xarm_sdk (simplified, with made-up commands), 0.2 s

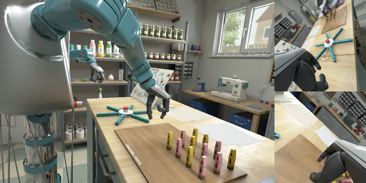R 365 -423 102, -2 1 -100, 94 -33 -3, 23, tips 15 18 124, 15 69 126, 6 43 75. L 377 164 153, 0 0 -100, -50 87 0, 6, tips 17 -31 107, 18 -62 108, 6 -44 74. Base. Camera -95 -855 316, 62 76 -19, 78 -62 5
right.set_servo_cartesian([364.6, -422.9, 101.8, -178.4, -0.2, 70.9])
right.set_gripper_position(203)
right.move_thumb(15.0, 18.1, 124.4)
right.move_index(15.3, 68.8, 125.5)
right.move_middle(5.8, 43.4, 74.6)
left.set_servo_cartesian([377.0, 163.7, 153.3, 179.9, -0.2, -150.0])
left.set_gripper_position(57)
left.move_thumb(17.1, -31.5, 106.7)
left.move_index(18.0, -62.3, 107.7)
left.move_middle(6.4, -43.5, 73.7)
base.move(0.0, 0.0, 0.0)

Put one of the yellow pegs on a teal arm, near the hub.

right.set_servo_cartesian([350.2, -478.0, 99.7, -178.1, -0.4, 73.5])
right.set_gripper_position(129)
right.move_thumb(15.0, 23.1, 123.9)
right.move_index(15.2, 65.9, 125.5)
right.move_middle(6.2, 43.0, 74.9)
left.set_servo_cartesian([377.1, 163.6, 153.2, 179.8, -0.2, -150.0])
left.set_gripper_position(61)
left.move_thumb(17.1, -31.4, 106.7)
left.move_index(18.0, -62.2, 107.7)
left.move_middle(6.4, -43.6, 73.9)
base.move(-0.1, -0.2, 0.0)
